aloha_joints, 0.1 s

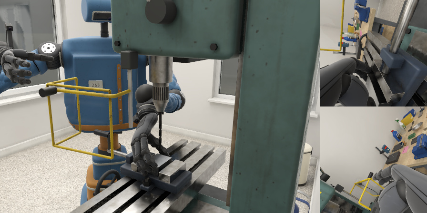R joints 48 53 -23 119 -120 47 -73, 564 -196 1273, 33 94 -12, 93 -34 -14, 96, tips 17 -13 122, 29 106 124, 6 107 125, -18 107 121. L joints 58 8 -41 72 12 -66 -21, 711 120 1007, 45 45 -77, -70 72 1, 83, tips 17 3 124, 28 -97 125, 6 -96 125, -17 -96 121. Torso joints 413. Camera 1379 -16 1356, -94 20 -26, 21 98 1
[1.008, 0.141, -0.712, 1.249, 0.206, -1.150, -0.374, 0.87, 0.017, 0.003, 0.124, 0.028, -0.097, 0.125, 0.006, -0.096, 0.125, -0.017, -0.096, 0.121, 0.838, 0.919, -0.406, 2.074, -2.098, 0.825, -1.274, 1.00, 0.017, -0.013, 0.122, 0.029, 0.106, 0.124, 0.006, 0.107, 0.125, -0.018, 0.107, 0.121, 0.413]

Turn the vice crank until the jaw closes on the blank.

[1.011, 0.139, -0.711, 1.260, 0.205, -1.165, -0.371, 0.90, 0.017, 0.006, 0.124, 0.028, -0.099, 0.125, 0.006, -0.099, 0.125, -0.017, -0.100, 0.121, 0.838, 0.920, -0.406, 2.074, -2.098, 0.824, -1.274, 1.00, 0.017, -0.013, 0.122, 0.029, 0.106, 0.124, 0.006, 0.107, 0.125, -0.018, 0.107, 0.121, 0.413]
